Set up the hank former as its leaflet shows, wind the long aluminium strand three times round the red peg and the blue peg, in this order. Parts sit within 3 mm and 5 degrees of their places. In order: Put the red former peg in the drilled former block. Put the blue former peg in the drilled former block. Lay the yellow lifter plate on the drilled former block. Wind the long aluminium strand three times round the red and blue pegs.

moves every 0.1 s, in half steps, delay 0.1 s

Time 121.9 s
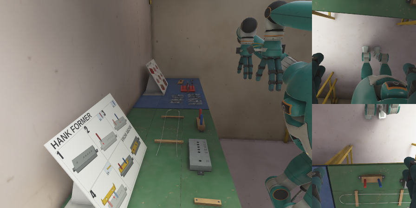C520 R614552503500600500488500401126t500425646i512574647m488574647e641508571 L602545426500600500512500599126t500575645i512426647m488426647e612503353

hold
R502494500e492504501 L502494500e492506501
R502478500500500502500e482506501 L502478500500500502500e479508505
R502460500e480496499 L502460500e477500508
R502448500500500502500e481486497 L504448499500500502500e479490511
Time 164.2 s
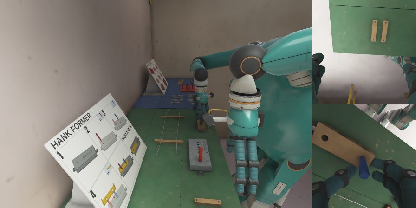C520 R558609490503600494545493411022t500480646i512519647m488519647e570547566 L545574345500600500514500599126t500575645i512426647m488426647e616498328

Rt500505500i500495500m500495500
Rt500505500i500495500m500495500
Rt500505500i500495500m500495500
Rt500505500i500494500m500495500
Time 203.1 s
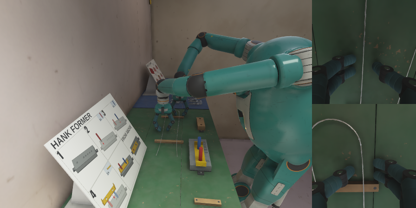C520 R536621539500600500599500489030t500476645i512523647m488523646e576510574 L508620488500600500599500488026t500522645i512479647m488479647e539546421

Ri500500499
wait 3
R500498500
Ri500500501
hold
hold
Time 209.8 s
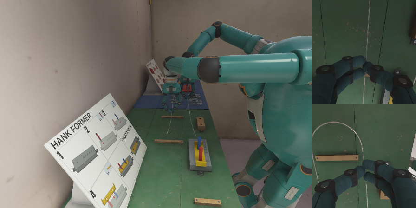C520 R549592531500600500599500489000t500494644i512505644m488506644e600496570 L522591480500600500599500488000t500506644i512494644m488494644e550530410

B450520501
B458517501
B468512501
B481507500
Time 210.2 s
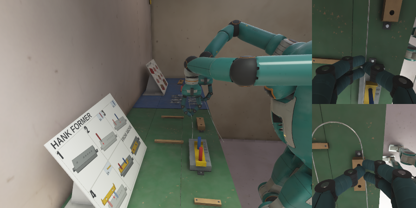C520 R570592519500600500599500489000t500494644i512505644m488506644e621496559 L543590467499600500599501488000t500506644i512494644m488494644e570530398

hold
hold
hold
hold
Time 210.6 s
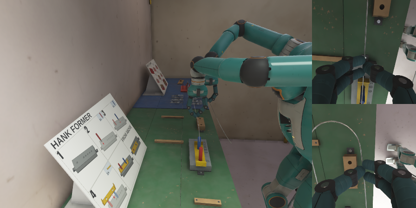C520 R574592517500600500599500489000t500494644i512505644m488506644e625496556 L547591465500600500599500488000t500506644i512494644m488494644e575530395

L504496499
hold
hold
hold
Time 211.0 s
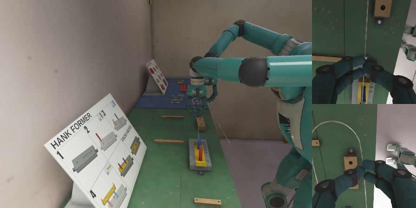C520 R574592517500600500599500489000t500494644i512505644m488506644e625496556 L547591465500600500599500488000t500506644i512494644m488494644e575530396

hold
hold
R495500479500496500500 L504500475500496500500
R489500455500490500500 L506500447500490500500
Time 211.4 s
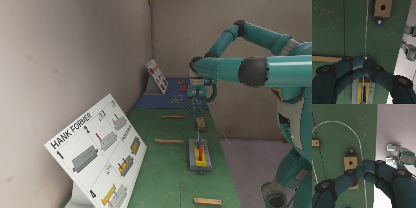C520 R574592517500600500599500489000t500494644i512505644m488506644e625496556 L547591465500600500599500488000t500506644i512494644m488494644e575530396

R484500434500486500500 L509500420500486500500
R480500420500482500500 L512500403500482500500
R477500410500480500500 L515500397500480500500
R479500410500480500500e446498437 L515500397500480498500
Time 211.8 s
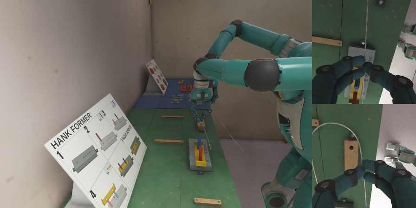C520 R571592503500600500600500500000t500494644i512505644m488506644e617496549 L549591449499600500600501498000t500506644i512494644m488494644e573530378

R479500408500480500500 L515498397500480498500
R477500408500480500500 L517500396500480498500
R477500408498480500500 L518498398500480498500
R479500410498480500500 L518500402500480500500
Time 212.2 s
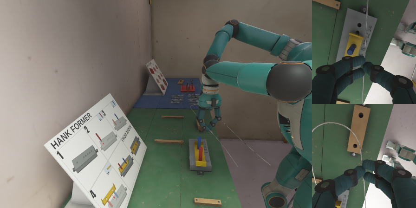C520 R566592483500600500599500515000t500494644i512505644m488506644e605496534 L552591426499600500599501513000t500506644i512494644m488494644e577529355

R479500410500480502500 L518500402500480500500
R479502408500480502500 L518502402498480498500
R479504408500480500500e470516421 L517502407500480498500
R477506410500480500500e474520419 L517504409500480500500
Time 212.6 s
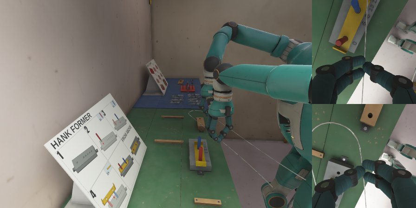C520 R561592463500600500595500530000t500494644i512505644m488506644e597500519 L557591405499600500596501529000t500506644i512494644m488494644e586527336

R477506408498480502500e478524420 L519506408500480500500
R479510410498480500500 L519508410500480498500
R479512414500480500500 L518510417498480498500
R481512422500482502500 L515512425498482500500
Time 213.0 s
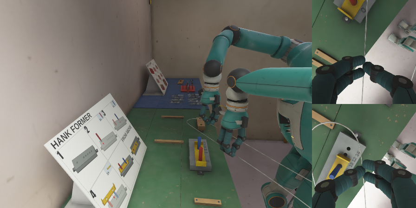C520 R556594443500600500590500544000t500494644i512505644m488506644e592506501 L561592385500600501590500543000t500506644i512494644m488494644e599523321

R482510432498486502500 L515510437500486500500
R486510445500488500500 L513508450500488500500
R490508459500490500500 L509506462500490500500
R494506471500494502500 L504504473500494500500
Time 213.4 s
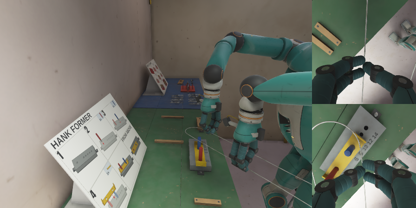C520 R552596428500600500584500555000t500494644i512505644m488506644e591513486 L564594370499600500585500553000t500506644i512494644m488494644e609520313

R496502484 L502502486
hold
hold
hold
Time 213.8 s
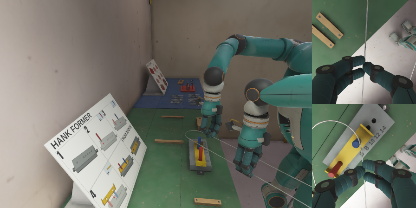C520 R552597424500600500582500557000t500494644i512505644m488506644e592515482 L565595367499600500583500556000t500506644i512494644m488494644e612519311

hold
hold
hold
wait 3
R497508507500498498500 L499506506500498500500
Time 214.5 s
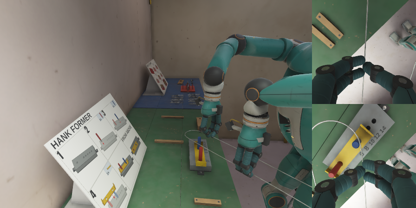C520 R551597424500600500582500557000t500494644i512505644m488506644e592514482 L565595367499600500583500556000t500506644i512494644m488494644e612519311

R495516511498498498500 L498512512498498498500
R495522509495500497500 L497514510495500497500
R497526505493500495500 L499512504493500495500
R500532500489500494500 L498508502491500493500
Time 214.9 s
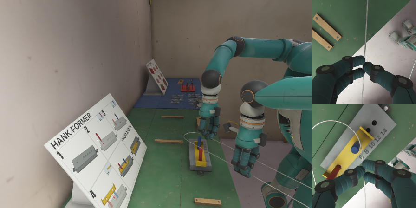C520 R551601426502600498582500557000t500494644i512505644m488506644e591517484 L564597369501600498583500556000t500506644i512494644m488494644e609521312

R500536500487498492500 L499504504486498490500
R498536502484492490500 L512500510484492490500e469504525
R498534502484484488500 L525500517484484490500
R498528502486478490500 L537500521486478490500
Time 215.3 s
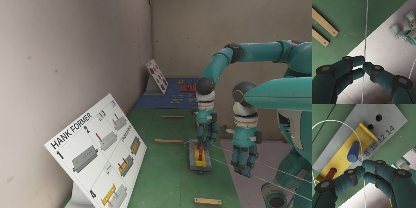C520 R551608426509599488579500561000t500494644i512505644m488506644e590525487 L566598370508599488580500560000t500506644i512494644m488494644e604523317

R500526502491476491500 L541502520491476491500
R500514502495484495500 L526500512495486495500
R500504500
hold
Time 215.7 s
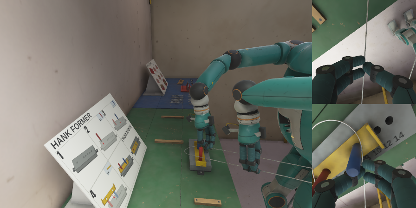C520 R551613426516597484570500571000t500494644i512505644m488506644e590532486 L573598373516597484572500569000t500506644i512494644m488494644e600524319

L500500500
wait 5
R499500496502508502500 L508498503
R497500494504518501500 L517498506500498500500
R497500492504524501500 L519498507500496500500
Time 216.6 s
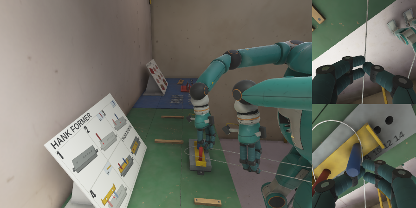C520 R551613426516598484572500569000t500494644i512505644m488506644e590532486 L573598374516597484572500569000t500506644i512494644m488494644e600524319

R495500493506530499500 L517500508500494500500
R491500495508532499500 L515502508500490500500
R489500495508534499500 L513504508500490500500
R489500495508536499500 L513502508500492500500
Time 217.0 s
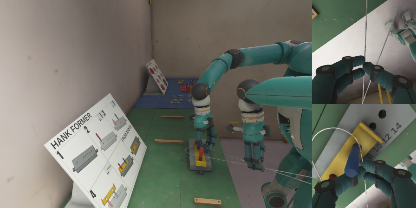C520 R550613424513598486585497552000t500494644i512505644m488506644e591531484 L577598375516597485568500573000t500506644i512494644m488494644e601524319

R489500495508536497500 L516502510502492502500
R489500495508536497500 L516502510502490502500
R490500497508536497500 L513502508500490500500
R490502497507536495500 L514502510500492500500
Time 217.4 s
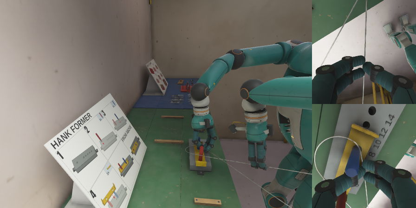C520 R547612423511599489596493527000t500494644i512505644m488506644e591531480 L580598377516598487563500578000t500506644i512494644m488494644e601525319

R490502499505536495500 L514502510500492500500
R490500499505534495500 L509502509500492500500
R490500501505530495500 L507502505500494500500
R494502501506526497500 L505502505502496502500
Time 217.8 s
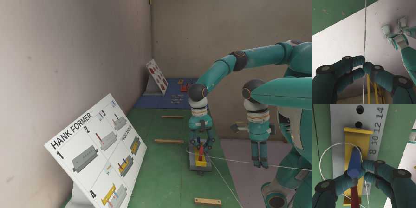C520 R545612423512599490599488500000t500494644i512505644m488506644e593533475 L583599380517598488558500581000t500506644i512494644m488494644e601525319

R494500501504520497500 L505502505502496502500
L505500503500496500500
R500500500500500500500 L505502503500496500500
R502500502498490502500 L505502505500496502500
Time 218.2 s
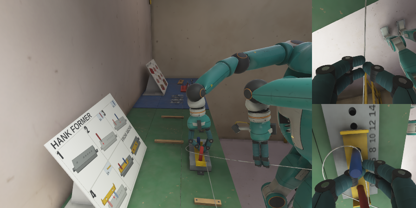C520 R544613423513599491598486485000t500494644i512505644m488506644e594534472 L584599381517598489555500584000t500506644i512494644m488494644e601526319

R504500501497478505500 L505502505500494502500
R506500501497472505500 L505502505500494500500
R506500499497474505500 L505502505500496500500
R504500499496484503500
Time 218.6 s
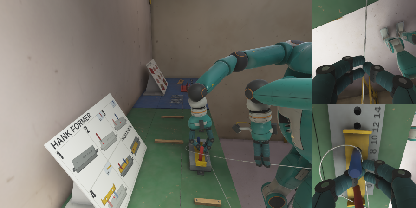C520 R545612423511599491599489499000t500494644i512505644m488506644e593533475 L585600382516598490552500585000t500506644i512494644m488494644e601526319

hold
hold
hold
hold
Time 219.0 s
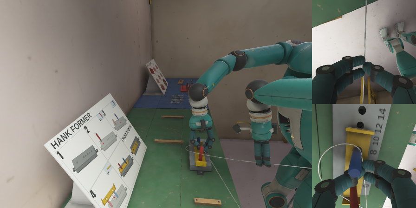C520 R546612423511599490599490506000t500494644i512505644m488506644e592532476 L585600382516598490551500586000t500506644i512494644m488494644e601526319

hold
hold
Rt500491502i500510503m500508503
Rt500487502i500514503m500513503
Rt500486502i500515503m500514503
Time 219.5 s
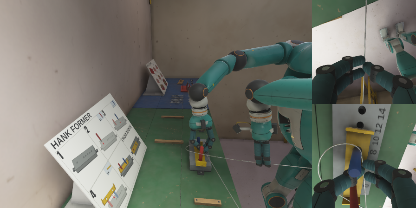C520 R546612423511599490599490506001t500490645i512508645m488509646e592532476 L585600382516598490551500586000t500506644i512494644m488494644e601526319

Rt500493501i500507501m500506501
Rt500499500i500501500m500500499
Rt500502499i500498499m500498499
R500498500t500503499
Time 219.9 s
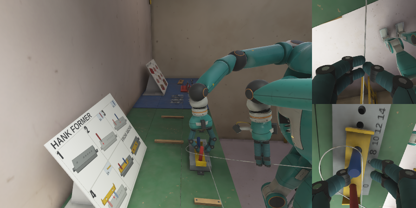C520 R546612423511599490599490506020t500481646i512518647m488517647e592532476 L585600382516598490551500586000t500506644i512494644m488494644e601526319

R500482500m500499500
R500462500t500501500i500499500
R500438502
R507422507
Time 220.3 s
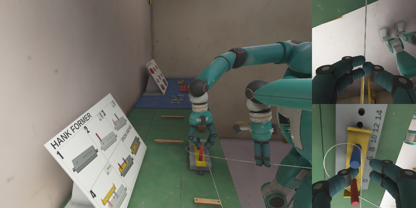C520 R546607423511599490599490506016t500483645i512517646m488516647e592529477 L585600382516598490551500586000t500506644i512494644m488494644e601526319

R523426531
R543444558e496422587
R556462577502506500500e504424600
R563476584504514499500e513434601
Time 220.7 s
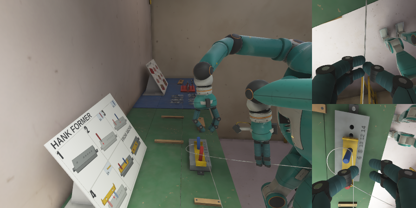C520 R552592432510599490599491506016t500483645i512516647m488516647e591514490 L585600382516598490551500586000t500506644i512494644m488494644e601526319

R565484586504518499500e520442596
R563482586504518501500
R563482586504518501500
R563486586504518501500
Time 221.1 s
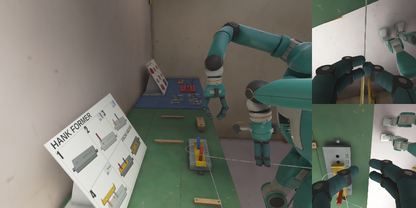C520 R566588451507599492599492492016t500483645i512516647m488516647e595500511 L585600382516598490551500586000t500506644i512494644m488494644e601526319

R563484586504520501500
R563482586506520501500
R563482584506518501500
R563484584504518501500e560468564
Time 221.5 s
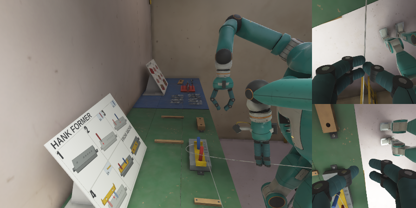C520 R580584469504600494597495477016t500483645i512516647m488516647e605490529 L585600382516598490551500586000t500506644i512494644m488494644e601526319

R563484584504520501500
R562482582504520501500
R558484579506518499500
R553486571506516499500
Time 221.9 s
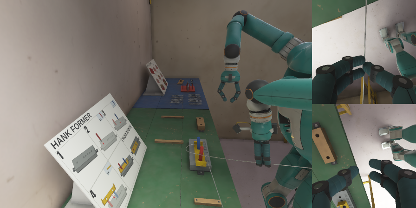C520 R593581488501600496593497463016t500483645i512516647m488516647e620484545 L585600382516598490551500586000t500506644i512494644m488494644e601526319

R545488560504514501500
R535490549502510502500
R526494537504508499500
R520496525502506500500
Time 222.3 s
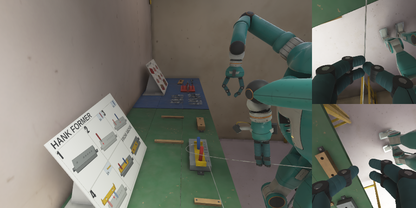C520 R602578500500600499589499454016t500483645i512516647m488516647e635485557 L585600382516598490551500586000t500506644i512494644m488494644e601526319

R510498513e515496506
Re504494497
hold
hold
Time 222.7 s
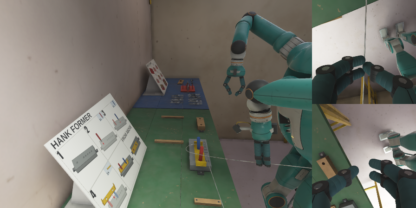C520 R604578503500600499588499453016t500483645i512516647m488516647e640485559 L585600382516598490551500586000t500506644i512494644m488494644e601526319

hold
hold
L500500498 B500499500
L501500494 B501498500
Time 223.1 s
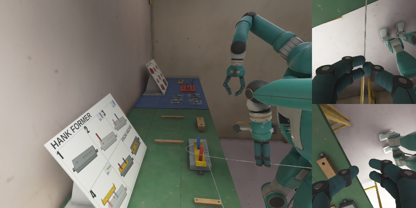C520 R604578503500600499588499453016t500483645i512516647m488516647e640485559 L585600382516598490551500586000t500506644i512494644m488494644e601526319

L501500494 B501497500
L501500494 B501496500
L501500492 B501496500
L501500490 B501495500
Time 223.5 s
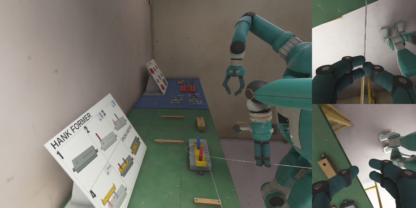C520 R604578504500600499588499453016t500483645i512516647m488516647e639485560 L585600382516598490551500586000t500506644i512494644m488494644e601526319

L500500488 B501494500
L502500488 B502494500
L502500486 B502493500
L502500484 B502492500
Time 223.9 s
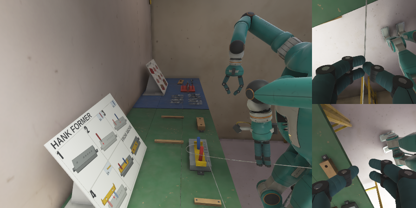C520 R604578507500600499588499453016t500483645i512516647m488516647e639485563 L585600382516598490551500586000t500506644i512494644m488494644e603525320

L501500482 B502491500
L501498482 B502491500
L503500479 B502490500
L503500477 B503490500
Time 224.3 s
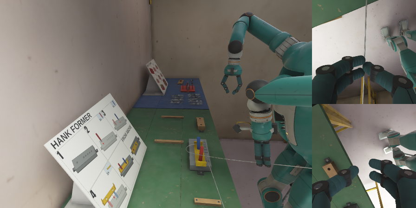C520 R603578511500600499588499453016t500483645i512516647m488516647e639485567 L585600382516598490551500586000t500506644i512494644m488494644e606523322

L503500477 B503489499
L503500477 B503488499
L502500475 B503488500
L502500473 B503488500
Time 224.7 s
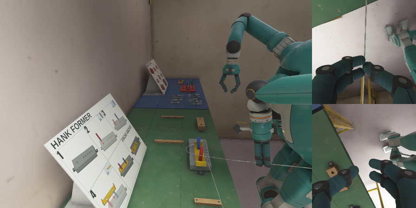C520 R603578516500600499588499452016t500483645i512516647m488516647e638485572 L585600382516598490551500586000t500506644i512494644m488494644e609521324

L502500471 B503487500
L504500469 B503486500
L504498471 B503485500
L504500471 B504485500
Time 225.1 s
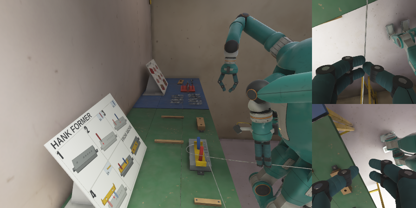C520 R602578522500600499588499453016t500483645i512516647m488516647e638485578 L585600381516598490551500586000t500506644i512494644m488494644e614519327

L504500469 B504485500
L503500467 B504485500
L503500467 B504485500
L503500467 B504484500
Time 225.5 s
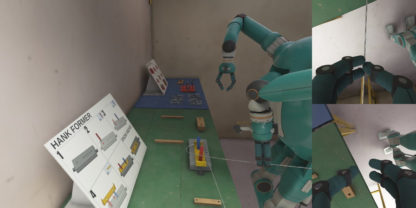C520 R602578529500600499588499453016t500483645i512516647m488516647e637485584 L585600381516598490551500586000t500506644i512494644m488494644e619516332

L503500467 B503484499
L503500467 B504484499
L505500465 B504484500
L503500463 B504483500
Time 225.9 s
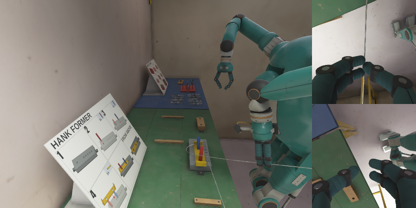C520 R601578536500600499588499452016t500483645i512516647m488516647e637485592 L585600381516598490552500586000t500506644i512494644m488494644e623513337

L503500465 B504483500
L505498465 B504483500
L505500465 B504483500
L505500465 B504483500
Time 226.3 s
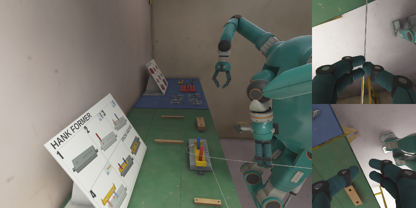C520 R600578544500600499588499452016t500483645i512516647m488516647e636485599 L585600381516598490551500586000t500506644i512494644m488494644e628510344

L503500465 B504484500
L503500465 B504484500
L503500465 B504483499
L505500465 B504483499
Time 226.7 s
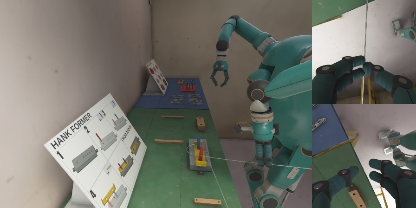C520 R600578551500600499588499452016t500483645i512516647m488516647e635485607 L585600381516598490551500586000t500506644i512494644m488494644e632507351

L503498467 B504484500
L503500465 B504484500
L505502467 B504484500
L505500467 B504485500
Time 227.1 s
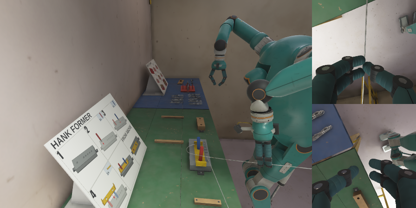C520 R599578559500600499588499452016t500483645i512516647m488516647e635485614 L585600381516598490552500586000t500506644i512494644m488494644e634505358

L503498469 B504485500
L502500469 B504485500
L503500469 B503486500
L504500471 B503486500
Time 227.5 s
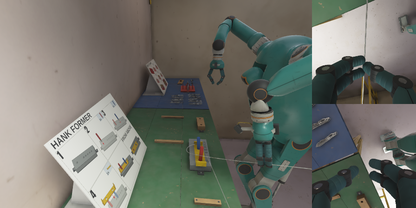C520 R598578566500600499588499452016t500483645i512516647m488516647e634485621 L585600381516598490552500586000t500506644i512494644m488494644e636503366

L504500471 B503486500
L502500473 B503487500
L502500475 B503488499
L502500475 B503488499
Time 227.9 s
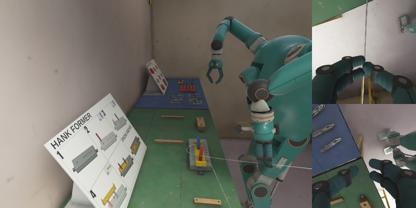C520 R598578572500600499588499452016t500483645i512516647m488516647e633485627 L585600381516598490552500586000t500506644i512494644m488494644e637502372

L502500475 B503489500
L503500477 B503489500
L503500479 B503490500
L501500480 B502491500
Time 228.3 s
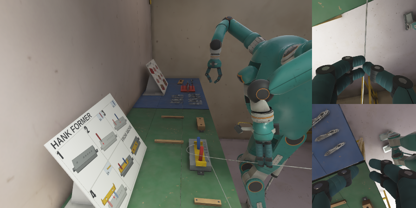C520 R597578577500600499588499452016t500483645i512516647m488516647e633485634 L585600381516598490552500586000t500506644i512494644m488494644e638501378

L501500482 B502491500
L504500483 B502491500
L504498485 B502492500
L502500486 B502493500
